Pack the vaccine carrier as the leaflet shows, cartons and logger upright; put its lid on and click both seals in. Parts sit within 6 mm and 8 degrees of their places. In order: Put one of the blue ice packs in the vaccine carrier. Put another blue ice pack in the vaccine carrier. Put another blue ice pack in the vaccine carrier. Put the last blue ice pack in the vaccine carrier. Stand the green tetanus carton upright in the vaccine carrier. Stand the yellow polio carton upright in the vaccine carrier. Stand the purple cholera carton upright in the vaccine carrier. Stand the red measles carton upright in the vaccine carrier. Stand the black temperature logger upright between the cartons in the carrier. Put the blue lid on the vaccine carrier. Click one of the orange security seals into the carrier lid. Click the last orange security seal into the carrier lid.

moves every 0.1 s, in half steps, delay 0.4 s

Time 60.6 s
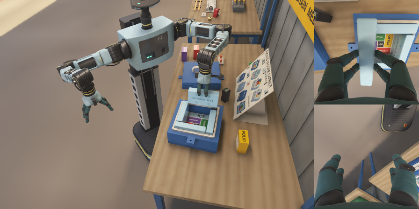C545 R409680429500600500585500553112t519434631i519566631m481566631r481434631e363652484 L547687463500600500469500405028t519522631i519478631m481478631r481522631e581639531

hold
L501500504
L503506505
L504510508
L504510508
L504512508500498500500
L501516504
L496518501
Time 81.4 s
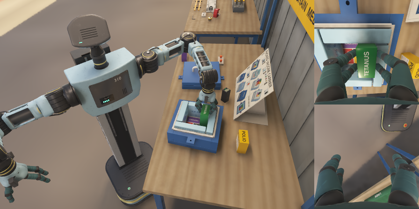C545 R361680336500600500584500554112t519434631i519566631m481566631r481434631e314652390 L549708449500600500595500468038t519527631i519472631m481473631r481527631e531644523

hold
hold
hold
Lt500496500i500507499m500507499r500493499
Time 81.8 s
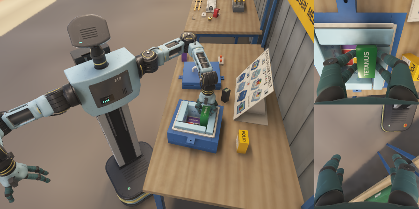C545 R361680336500600500584500554112t519434631i519566631m481566631r481434631e314652390 L549710449500600500595500468040t519528631i519472631m481472631r481528631e531644523

Lt500499500i500499500m500501500r500501500
Lt500502500i500498500m500498500r500502500
L499494502t500504500i500496500m500496500r500504500
L503482499t500511500i500490500m500490500r500511500
L509468492t500515500i500487500m500486500r500514500
L532464473t500511500m500489500
L558466454502498501500
L581474437500496500500
L590484427500494500500i500499500r500501500
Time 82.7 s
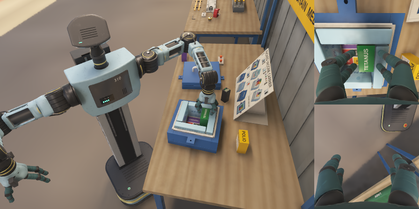C545 R361680336500600500584500554112t519434631i519566631m481566631r481434631e314652390 L550708449500600500595500468053t519535631i519465631m481466631r481534632e531644523

L595490425501492498500
L595496425501492498500
Re501500498 L596498423499490497500e531498396
L593504424499490497500
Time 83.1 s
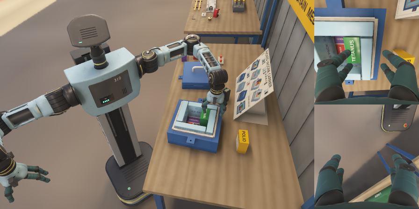C545 R361680336500600500584500554112t519434631i519566631m481566631r481434631e314652390 L560703440499600500595501470069t519543631i519457631m481458631r481543631e536645515

L593508426499492497500
L586514432499492496500
L569522445
L548526464499496496500
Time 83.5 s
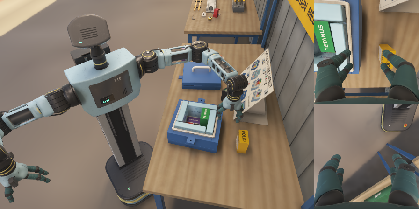C545 R361680336500600500584500554112t519434631i519566631m481566631r481434631e314652390 L576702427498600501597502474070t519543631i519457631m481457631r481543632e543646498

L525520481
hold
hold
hold
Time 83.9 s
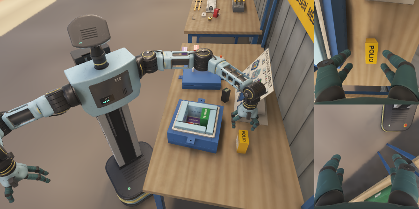C545 R361680336500600500584500554112t519434631i519566631m481566631r481434631e314652390 L590705415499600500598501478070t519543631i519457631m481457631r481543632e545646478

hold
L499500502
hold
hold
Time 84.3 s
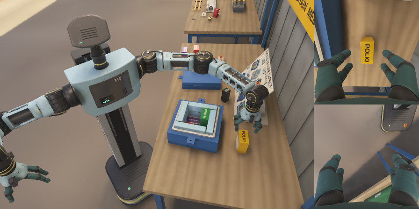C545 R361680336500600500584500554112t519434631i519566631m481566631r481434631e314652390 L592707413500600500598500479070t519543631i519457631m481457631r481543632e545647473

L499526502t500495500i500505500m500505500r500496500
L500552500
L498570499t500495500i500505500
L500570500t500495500i500505500m500505500r500496500
L497556501498500499500t500495500i500505500m500505500r500496500
L499540502t500495500i500505500m500505500r500495500
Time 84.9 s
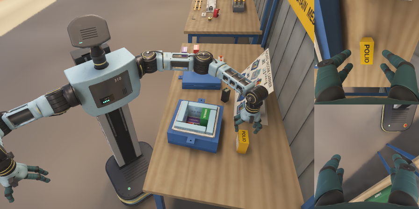C545 R361680336500600500584500554112t519434631i519566631m481566631r481434631e314652390 L593711413500600500598500479063t519540631i519460631m481460631r481541632e545648473

L499522504t500495500i500505500m500505500r500495500
Lt500495500i500505500m500505500r500495500
Lt500495500i500505500m500505500r500495500
Lt500495500i500505500m500505500r500495500
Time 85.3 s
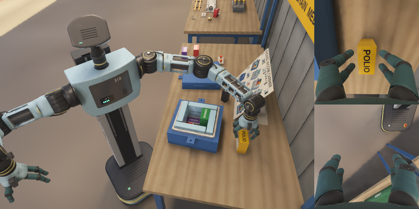C545 R361680336500600500584500554112t519434631i519566631m481566631r481434631e314652390 L593721413500600500598500479053t519534631i519465631m481465631r481537632e544652471

Lt500499500i500505500m500505500r500495500
Lt500501500i500502500m500506500r500494500
Li500500499m500500499r500494500
Lt500497499i500503499m500503499r500496499
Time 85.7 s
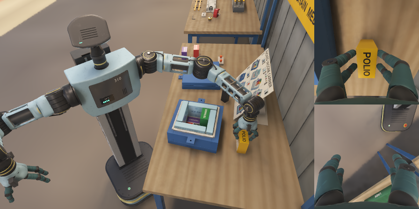C545 R361680336500600500584500554112t519434631i519566631m481566631r481434631e314652390 L593723413500600500598500479043t519529631i519470631m481470631r481532632e544653471

Lt500493499i500509499m500509498r500491498
Lt500490498i500514497m500515497r500487496
L497488501t500491498i500515497m500516496r500486496
L497468501
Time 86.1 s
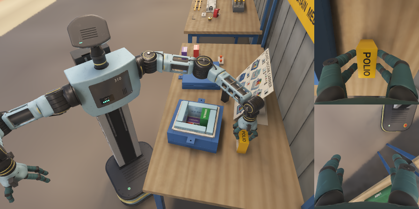C545 R361680336500600500584500554112t519434631i519566631m481566631r481434631e314652390 L593723413500600500598500479042t519529631i519471631m481471631r481528632e544653471

L497438501
L497408503
L485390506500508500500
L473382512500520500500
L456392517500536500500
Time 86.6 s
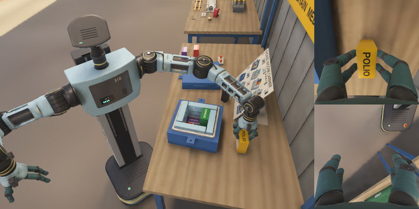C545 R361680336500600500584500554112t519434631i519566631m481566631r481434631e314652390 L592721413500600500598500479039t519527631i519472631m481473631r481527631e544652471

L446410522500552500500
L437430523502564501500
L432450526501570503500
L430462525501572503500e495486547
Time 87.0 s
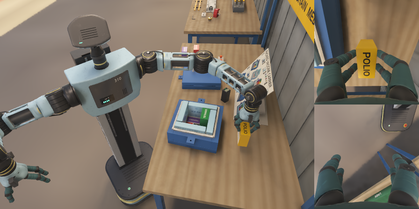C545 R361680336500600500584500554112t519434631i519566631m481566631r481434631e314652390 L591704414500600500597500475038t519527631i519472631m481473631r481527631e545646476

L430474527501572503500
L430480527499572502500
L428488526499572502500
L428492524499572502500
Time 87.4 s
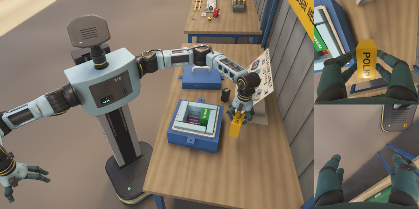C545 R361680336500600500584500554112t519434631i519566631m481566631r481434631e314652390 L579690418501600500580499440038t519527631i519472631m481473631r481527631e545642487

L428496526501572503500
L425498527501572503500
L423498529501572503500
L420498530500572500500
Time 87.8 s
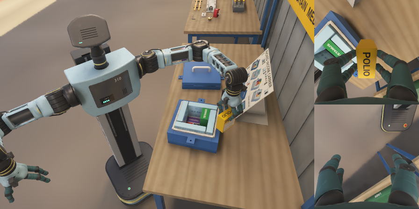C545 R361680336500600500584500554112t519434631i519566631m481566631r481434631e314652390 L569687422501600499552499415038t519527631i519472631m481473631r481527631e544642494

L416500531500570500500
L418500529501560503500
L432500526501546503500
L454498518501530503500
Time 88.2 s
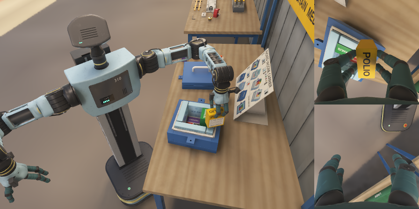C545 R361680336500600500584500554112t519434631i519566631m481566631r481434631e314652390 L557687426501600500512500401038t519527631i519472631m481473631r481527631e542642501

L476500509
L488500504
L495500503499502502500
hold
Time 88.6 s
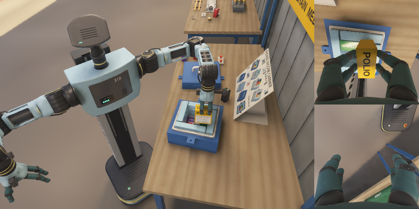C545 R361680336500600500584500554112t519434631i519566631m481566631r481434631e314652390 L542687431501600500473500404038t519527631i519472631m481473631r481527631e540643507

L499498502
hold
hold
hold
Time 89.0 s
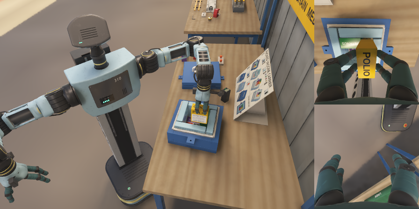C545 R361680336500600500584500554112t519434631i519566631m481566631r481434631e314652390 L540687432500600500469500405038t519527631i519472631m481473631r481527631e540643508

hold
L499506502
L499514502
L499520502
L499520502
L499520502
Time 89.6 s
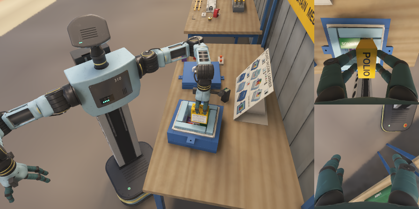C545 R361680336500600500584500554112t519434631i519566631m481566631r481434631e314652390 L540687432500600500469500405038t519527631i519472631m481473631r481527631e540643508

L499522502
L499528502
L499536502
L499546502500502500500
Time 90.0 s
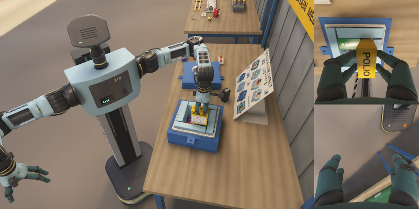C545 R361680336500600500584500554112t519434631i519566631m481566631r481434631e314652390 L540690432500600500469500405038t519527631i519472631m481473631r481527631e540643508

L500554500
L502558501
L503558499
L502544501
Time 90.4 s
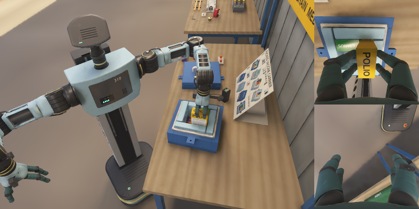C545 R361680336500600500584500554112t519434631i519566631m481566631r481434631e314652390 L540696432500600500469500405038t519527631i519472631m481473631r481527631e539644508

L500530500
L499516502
L499510502
hold
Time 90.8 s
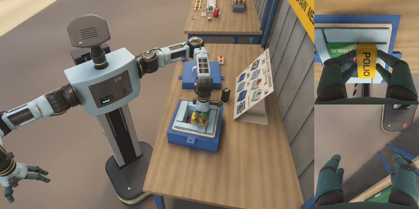C545 R361680336500600500584500554112t519434631i519566631m481566631r481434631e314652390 L541705431500600500468500405038t519527631i519472631m481473631r481527631e540645508

hold
hold
hold
hold
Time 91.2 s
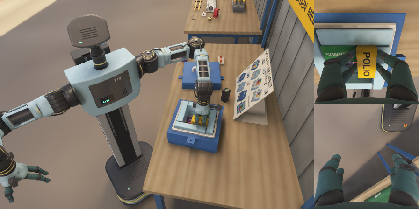C545 R361680336500600500584500554112t519434631i519566631m481566631r481434631e314652390 L541709431500600500468500405038t519527631i519472631m481473631r481527631e540646507

Lt500496499i500507498m500507498r500494498
Lt500501500i500501500m500499500r500499500
L499496502t500502500i500498500m500498500r500502500
L499492502t500504500i500496500m500496500r500504500
L501480509t500510500i500490500m500490500r500510500
L507466523t500514500i500485500m500486500r500515500
L516462558500494500500t500511500i500488500r500512500
L528466592500486500500i500493500m500493500r500507500
Re499500502 L535476620500474500500i500498500r500502500e435500598
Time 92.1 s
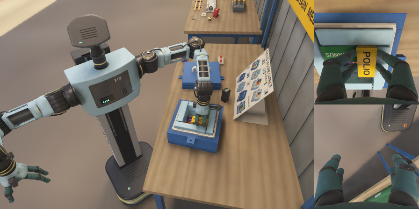C545 R361680336500600500584500554112t519434631i519566631m481566631r481434631e314652390 L541709431500600500468500405043t519530631i519470631m481470631r481530631e540646507

L540486630500464500500
L541494634502454501500
L541498634502446501500
L540498636502440501500
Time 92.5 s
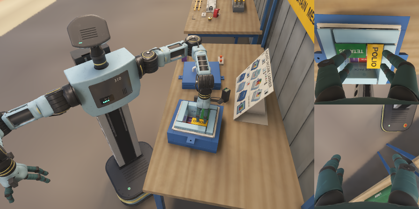C545 R361680336500600500584500554112t519434631i519566631m481566631r481434631e314652390 L545703442500600499473500404070t519543631i519457631m481457631r481543631e533644520

L540500636502438501500e415504558
L542500637502436501500e422504550
L542500637502434501500e430504538
L542500637502434501500e437500531
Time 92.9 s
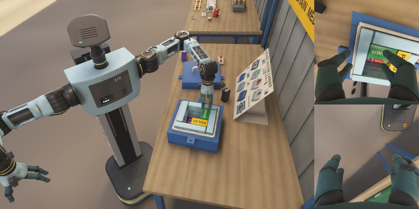C545 R361680336500600500584500554112t519434631i519566631m481566631r481434631e314652390 L552702464500600499500499400070t519543631i519457631m481457631r481543631e518645536

L542500637503436499500e448498523
L542502637503438499500e459502516
L543502635503442499500e471500511
L542500631503448499500e481498506
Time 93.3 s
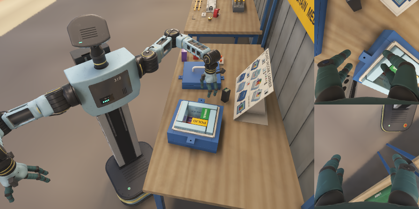C545 R361680336500600500584500554112t519434631i519566631m481566631r481434631e314652390 L558702485500600499533499406070t519543631i519457631m481457631r481543631e508646542

L539500623503456499500e490500503
L532500599503466499500
L524500573503476499500
L514500541
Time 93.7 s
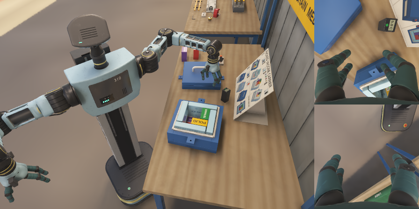C545 R361680336500600500584500554112t519434631i519566631m481566631r481434631e314652390 L566702508500600499565499424070t519543631i519457631m481457631r481543631e499646545

L506500519
hold
hold
L500500500500500500500
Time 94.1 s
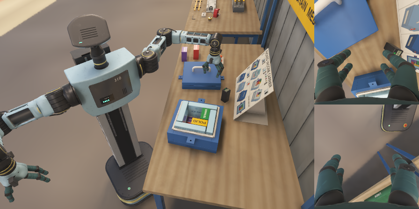C545 R361680336500600500584500554112t519434631i519566631m481566631r481434631e314652390 L572702526500600499580500440070t519543631i519457631m481457631r481543631e498646546

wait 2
B499502504
B495508514
B489517529
B483525543
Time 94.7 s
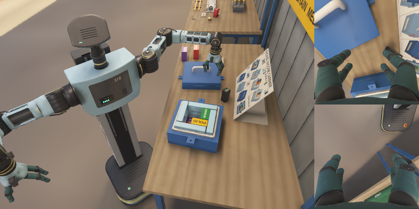C545 R361680336500600500584500554112t519434631i519566631m481566631r481434631e314652390 L573702528500600500582500442070t519543631i519457631m481457631r481543631e498645546

B478532555
B474536564
B472539569
B472539571
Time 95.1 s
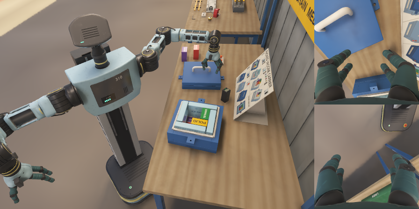C545 R368681336500600501582499558112t519434631i519566631m481566631r481434631e319652389 L571701537500600501584500446070t519543631i519457631m481457631r481543631e496645553

B473538568
B475535562
B479530553
B484523541
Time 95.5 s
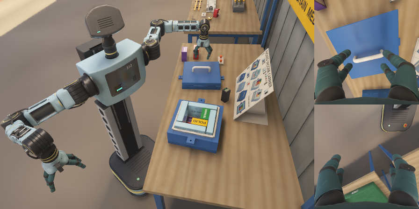C545 R404680350500600500567500574112t519434631i519566631m481566631r481434631e348652391 L559702590500600500594500465070t519543631i519457631m481457631r481543631e480645592

B490515527
B495506512
hold
hold
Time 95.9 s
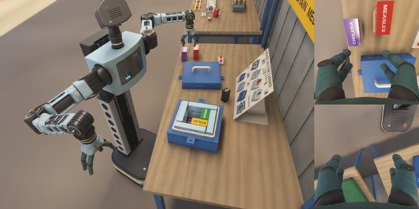C545 R428680365500600500554500584112t519434631i519566631m481566631r481434631e363652394 L542702627500600499598500481070t519543631i519457631m481457631r481543631e467646612

hold
hold
hold
hold
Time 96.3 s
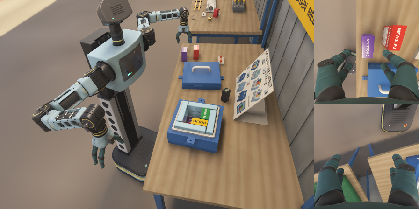C545 R434680370500600500550500587112t519434631i519566631m481566631r481434631e368652396 L535702637500600500599500486070t519543631i519457631m481457631r481543631e461645619

hold
hold
L499518496
L500534494
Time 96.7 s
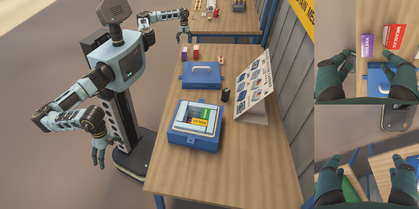C545 R434680370500600500550500587112t519434631i519566631m481566631r481434631e368652396 L535702637500600500599500486070t519543631i519457631m481457631r481543631e461645619

L499532496
L501518498
hold
hold
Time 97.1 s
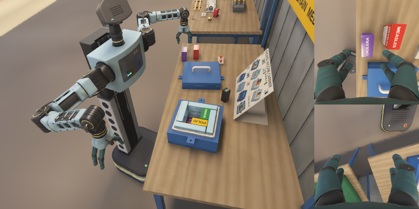C545 R434680369500600500550500587112t519434631i519566631m481566631r481434631e368652396 L535703637500600500599500486070t519543631i519457631m481457631r481543631e461646619

hold
hold
hold
hold
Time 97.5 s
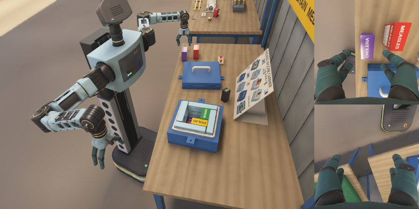C545 R434680369500600500550500587112t519434631i519566631m481566631r481434631e368652396 L535707636500600500599500486070t519543631i519457631m481457631r481543631e461646619

hold
L501498498
hold
hold
L500500500
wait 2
L500526500500502500500t500495500i500505500m500504500r500496500
L500552500
L498570499t500495500m500504500r500496500e508518501
L498572499t500495500i500505500m500505500r500496500e506520500
L498558499t500495500i500505500m500505500r500496500e506518500
L500540500t500495500i500505500m500505500r500495500
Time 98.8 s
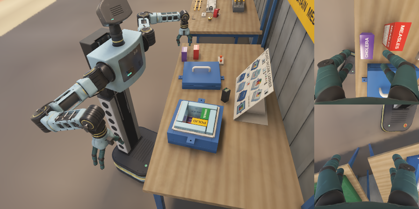C545 R434680369500600500550500587112t519434631i519566631m481566631r481434631e368652396 L536709636500600500599500485066t519541631i519459631m481458631r481542631e462647619

L500520500t500495500i500505500m500505500r500495500
Lt500495500i500505500m500505500r500495500
L498502499t500495500i500505500m500505500r500495500
Lt500495500i500505500m500505500r500495500
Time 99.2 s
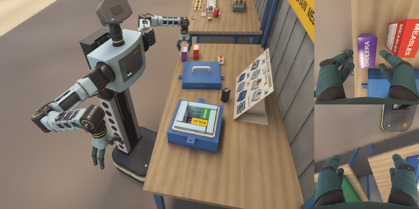C545 R434680369500600500550500587112t519434631i519566631m481566631r481434631e368652396 L535720636500600500599500485056t519536631i519464631m481463631r481538631e463649619

Lt500498500i500505500m500505500r500495500
Lt500501500i500506500m500505500r500494500
Li500500499m500506500r500494500
Lt500497500i500504499m500504499r500496499
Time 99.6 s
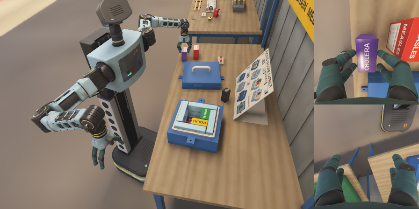C545 R434680369500600500550500587112t519434631i519566631m481566631r481434631e368652396 L535722636500600500599500485045t519530631i519469631m481468631r481533631e463650619

Lt500492499i500508498m500508498r500491498
Lt500489498i500514497m500513496r500486496
L500488500i500514496m500514496r500486496
L500466500
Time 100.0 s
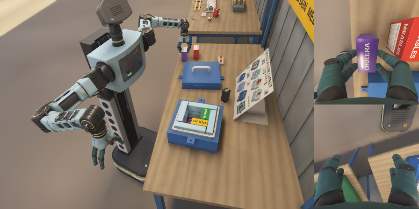C545 R434680369500600500550500587112t519434631i519566631m481566631r481434631e368652396 L535722636500600500599500485042t519530631i519472632m481472632r481529632e463650619

L499432497
L500400494e485478499
L498380480500504500500e487478500
L499374460500510500500e487482500
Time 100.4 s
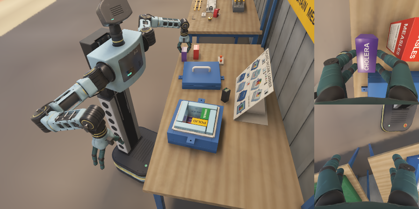C545 R434680369500600500550500587112t519434631i519566631m481566631r481434631e368652396 L535722636500600500599500485039t519527631i519472631m481473631r481527631e463650619

L499384434499518502500
L497404408499524502500
L498428387499528502500
L497452372500532500500e502500501
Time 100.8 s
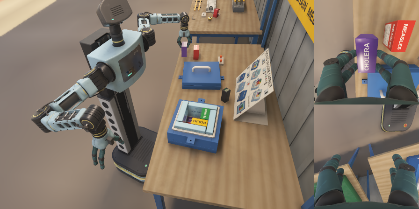C545 R434680370500600500550500587112t519434631i519566631m481566631r481434631e368653396 L535708635500600500599500484038t519527631i519473631m481473631r481527631e461646619

L496472363500534500500
L497486360497536501500
L498494358497538501500
L498498358497540501500e553504505
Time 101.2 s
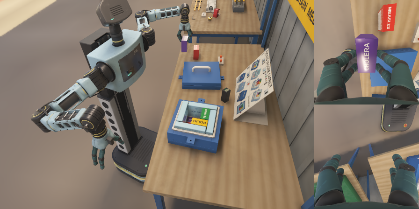C545 R434680370500600500550500587112t519434631i519566631m481566631r481434631e368652396 L535690621500600500596500472038t519527631i519473631m481473631r481527631e459643618

L498500356497542501500e566508505
L498500358497544501500
L496500357497544501500
L496500357498546499500
